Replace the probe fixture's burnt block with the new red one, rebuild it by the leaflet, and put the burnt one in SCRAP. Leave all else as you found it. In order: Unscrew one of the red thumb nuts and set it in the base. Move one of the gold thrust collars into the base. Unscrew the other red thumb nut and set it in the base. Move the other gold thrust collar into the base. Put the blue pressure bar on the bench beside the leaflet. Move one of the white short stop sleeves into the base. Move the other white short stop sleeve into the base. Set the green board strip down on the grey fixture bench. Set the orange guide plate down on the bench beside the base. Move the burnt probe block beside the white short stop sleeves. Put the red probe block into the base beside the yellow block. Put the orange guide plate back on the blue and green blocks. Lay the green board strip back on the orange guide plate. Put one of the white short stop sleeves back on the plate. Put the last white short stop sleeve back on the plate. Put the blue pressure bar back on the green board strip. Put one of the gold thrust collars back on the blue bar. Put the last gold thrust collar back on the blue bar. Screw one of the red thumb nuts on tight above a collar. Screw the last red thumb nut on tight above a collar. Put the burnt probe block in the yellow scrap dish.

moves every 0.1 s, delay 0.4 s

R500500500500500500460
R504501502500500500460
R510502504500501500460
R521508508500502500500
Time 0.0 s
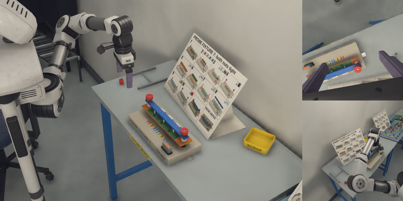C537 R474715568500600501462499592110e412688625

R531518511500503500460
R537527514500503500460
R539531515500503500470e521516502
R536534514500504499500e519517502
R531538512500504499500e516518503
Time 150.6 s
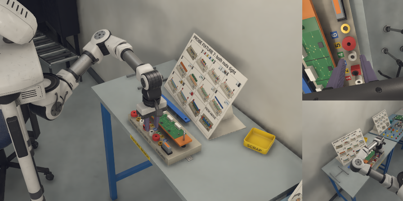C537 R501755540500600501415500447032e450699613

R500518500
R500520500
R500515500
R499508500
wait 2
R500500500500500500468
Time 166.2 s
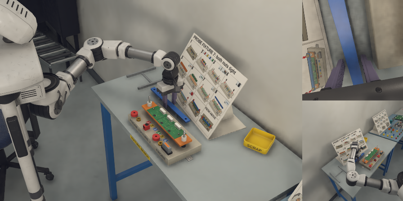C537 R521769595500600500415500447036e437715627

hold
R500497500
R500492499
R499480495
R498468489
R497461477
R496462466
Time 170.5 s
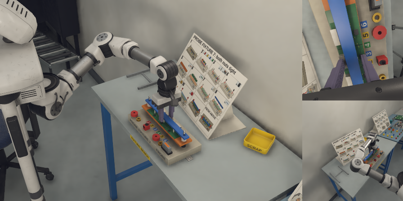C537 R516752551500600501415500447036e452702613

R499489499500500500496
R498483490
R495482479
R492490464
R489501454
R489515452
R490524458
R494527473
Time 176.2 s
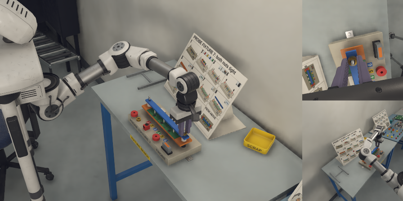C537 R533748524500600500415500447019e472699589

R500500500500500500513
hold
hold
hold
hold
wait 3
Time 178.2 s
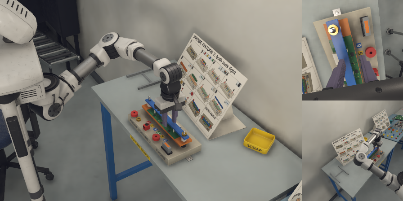C537 R517746538500600500415501447032e460697603

R461512534
R464516530500499501500
R475518522
R486518512
R495512504
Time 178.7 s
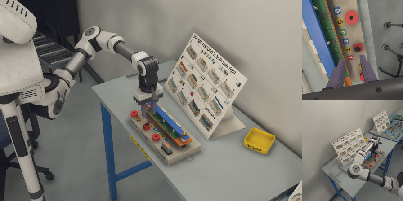C537 R496749555501600500415501447032e440699621

hold
hold
hold
R501508501e501507502
R501516501
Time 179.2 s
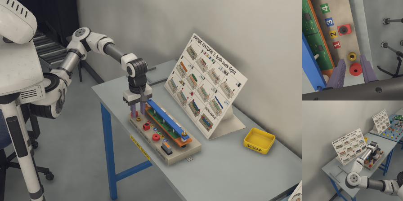C537 R487757562500600500415500447032e427704628

R500518501
R500513500
R500507500
hold
hold
R500500500500500500468
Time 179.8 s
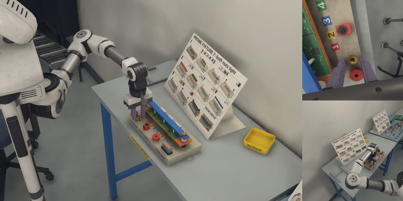C537 R487762563500600500415500447032e427707629

hold
hold
hold
hold
hold
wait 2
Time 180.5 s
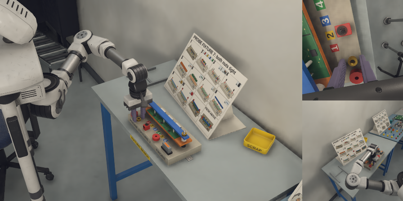C537 R487763563500600500415500447022e427708629

R500497500
R500492500
R501479501
R503466503
R507456509
R512454516
R519462526
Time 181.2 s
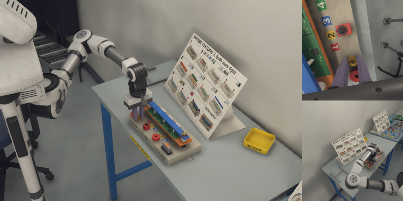C537 R487761563500600500415500447019e427707629

R525474532
R522487529
R516496521
R508501511
R504502504
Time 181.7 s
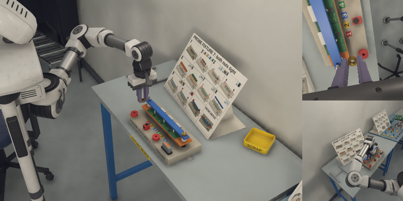C537 R493741571499600500415500447019e426700627

hold
R500501500
hold
hold
hold
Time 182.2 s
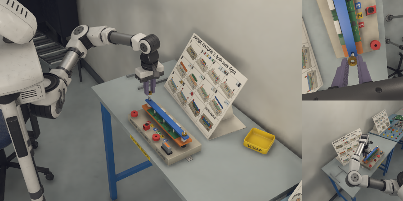C537 R499740578499600500415500447019e426700627

R500504500
R499508500
R499510500
R500510500
R501512500
R500515500
R500513500
R500510500
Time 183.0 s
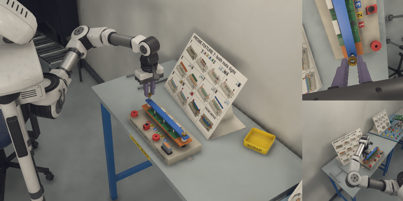C537 R498742578499600500415500447019e426702628

hold
hold
hold
R500500500500500500513
hold
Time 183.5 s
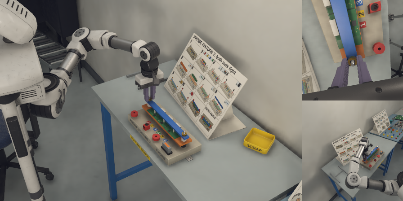C537 R499748578499600500415500447019e426704629

hold
hold
hold
hold
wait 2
R500497500
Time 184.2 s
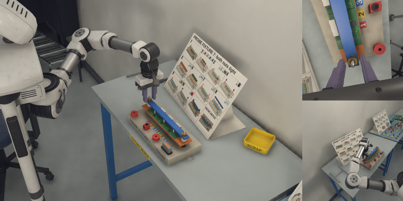C537 R499749578500600500415500447032e426705629

R499492500500501500511
R498481499
R495474497500502500500
R487476493500504500500
R478487489500505500500
R471505486500506500500
R469521485500505500500
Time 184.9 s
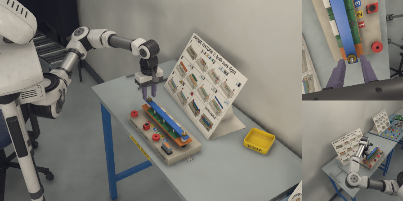C537 R498744578500600500415500447032e426703628

R474533487500505500500
R482537492500505500500
R490533496500505501500
R496524498500504501500
R499512499
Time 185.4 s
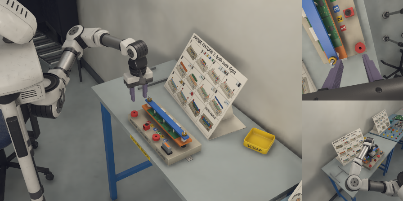C537 R486744572500600501411500455043e421702630

hold
hold
hold
R500508500500497500500
R500516500500494500500
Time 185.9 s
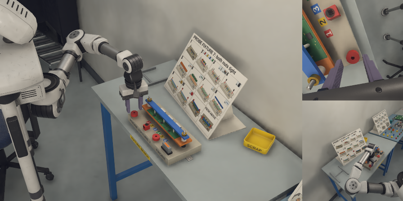C537 R483756570500600501408500461043e419709632

R500519500500494500500
R500514500
R499507500
R500503500
hold
R500500500500500500460
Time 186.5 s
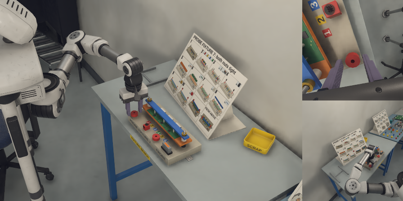C537 R483761570499600501410500455043e419710632

R500499500500500500460
R500499500500500500460
hold
hold
R500500500500500500468
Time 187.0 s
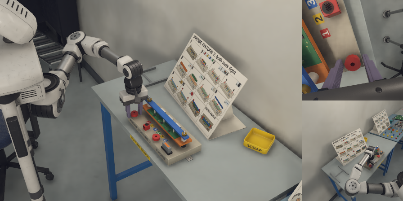C537 R482763570500600501411500455043e419711633

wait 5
R500497500
R500494500500498500500
R500490500500489500500
R501486501500476500500
R502482501500459500500
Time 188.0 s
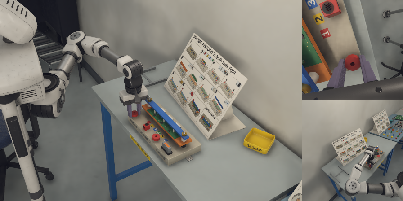C537 R482763570500600501411500455030e419711633

R504478502500446500500
R506477503500440500500e497480494
R508477504500439499500e499486495
R512479505500439499500e505495497
R514479507500439500500e506492495
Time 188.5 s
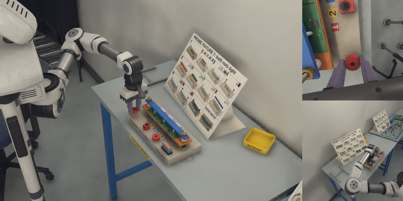C537 R483758570499600501429500430030e418705631

R517482508499439500500e508495496
R518484509500439500500e509494495
R518487509500439500500e509494495
R517489508500439500500e510498496
R515491507500438500500e507493495
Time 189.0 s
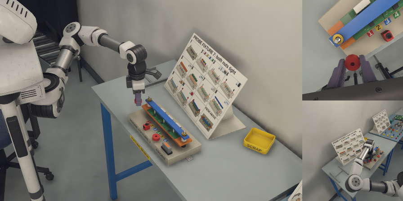C537 R487746572500600500525500403030e418698629

R513493506500440500500e507498497
R509497505500450500500e505497497
R506500503500464500500e502497498
R503502502500480500500
R501502500500492500500
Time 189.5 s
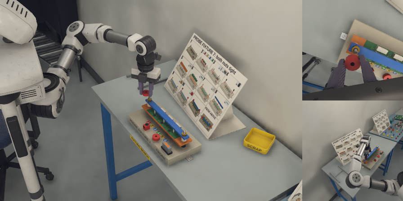C537 R496740577500600500597500475030e422695626

hold
hold
hold
R499504500
R500508500
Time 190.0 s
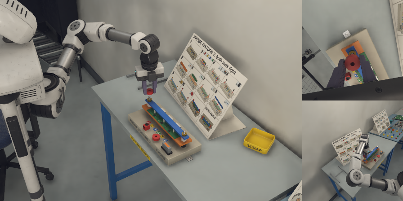C537 R499740578500600500596500529030e423693625

R500511500
R500510500
R500509500
R500507500
R500505500
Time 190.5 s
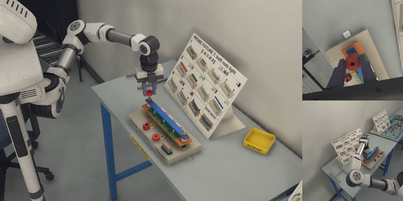C537 R499742578500600500596500529030e423694626

hold
hold
R500500500500523500500
R500500500500546500500
R500500500500559500500
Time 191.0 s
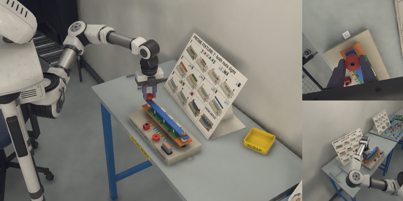C537 R499745578500600500596500529030e424695626

R500501500500560500500e509525506
R500501500500561500500
R500501500500560500500e503508501
R500501500500560500500e499500500
R500501500500560500500e498495499
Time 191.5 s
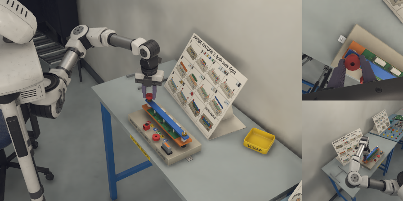C537 R499745578500600500595501470030e425701628

R500501500500561500500
R500501500500561499500e499499500
R500501500500561500500e500502501
R500501500500560500500e498495499
R500501500500560500500e501502500
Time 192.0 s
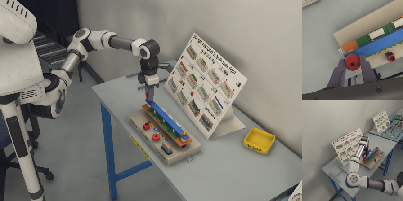C537 R499745578499600500522501402030e427705629

R500501500500560500500e499499500
R500501500500561500500e500502501
R500501500500561500500e499498500
R500501500500561500500e500500500
R500501499500560500500e500503501
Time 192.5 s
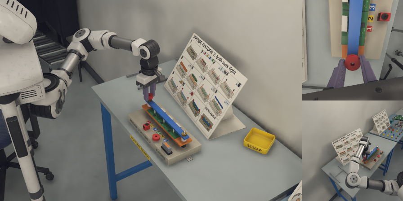C537 R499745578499600501427500432030e427705629

R500501500500560500500e500501500
R500501500500561500500e500501500
R500501500500561500500e498497500
R499501500500560500500
R499501500500560500500e499499500
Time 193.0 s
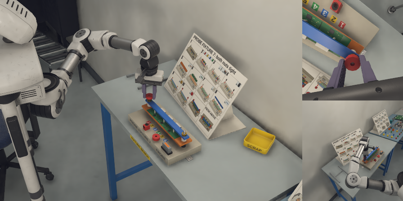C537 R499746578500600501404499529030e427706629

R499501500500561500500e501503500
R499501500500561500500
R499501500500557500510
R499501500500537500508
R499501500500516500500
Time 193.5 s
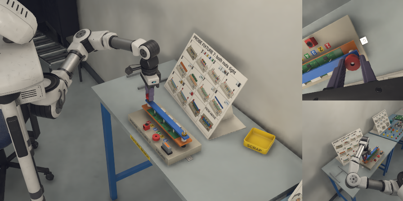C537 R499746578500600501477499597030e427706629

R500500500500503500500
hold
hold
hold
hold
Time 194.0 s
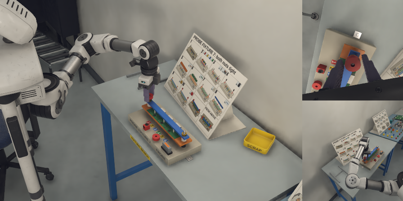C537 R498746578500600501541500591040e429711630

hold
R500500500500475500500
R500500500500451500500
R500499500500437500500e491475496
R500500500500436500500
R500500500500435500500
R500500500500436500500
